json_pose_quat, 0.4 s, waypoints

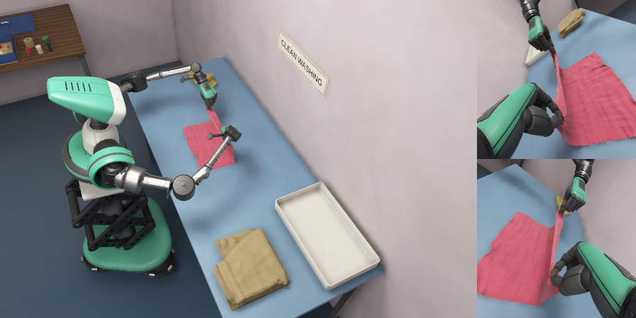R 608 -113 951, 2 8 -100, 25 96 9, 0, tips 13 43 123, 17 53 124, 7 45 62, -10 43 56, -22 41 51. L 622 164 948, 2 -9 -100, -18 98 -10, 0, tips 12 -43 123, 17 -52 124, 6 -45 63, -10 -43 56, -22 -42 51. Base. Camera 124 -1248 2320, 28 57 -77, 91 -42 2
{"right": {"position": [0.608, -0.113, 0.951], "rotation": [0.007, 0.127, 0.991, 0.042], "gripper": 0.000, "thumb": [0.013, 0.043, 0.123], "index": [0.017, 0.053, 0.124], "middle": [0.007, 0.045, 0.062], "ring": [-0.010, 0.043, 0.056], "little": [-0.022, 0.041, 0.051]}, "left": {"position": [0.622, 0.164, 0.948], "rotation": [0.005, -0.092, 0.995, -0.048], "gripper": 0.000, "thumb": [0.012, -0.043, 0.123], "index": [0.017, -0.052, 0.124], "middle": [0.006, -0.045, 0.063], "ring": [-0.010, -0.043, 0.056], "little": [-0.022, -0.042, 0.051]}, "base": [0.000, 0.000, 0.000]}

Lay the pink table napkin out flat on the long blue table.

{"right": {"position": [0.574, -0.110, 0.934], "rotation": [0.003, 0.111, 0.993, 0.033], "thumb": [0.019, 0.071, 0.108], "index": [0.023, 0.025, 0.108], "ring": [-0.010, 0.044, 0.056], "little": [-0.022, 0.041, 0.052]}, "left": {"position": [0.590, 0.167, 0.931], "rotation": [0.002, -0.069, 0.997, -0.037], "thumb": [0.019, -0.072, 0.107], "index": [0.023, -0.024, 0.108], "little": [-0.021, -0.041, 0.052]}}
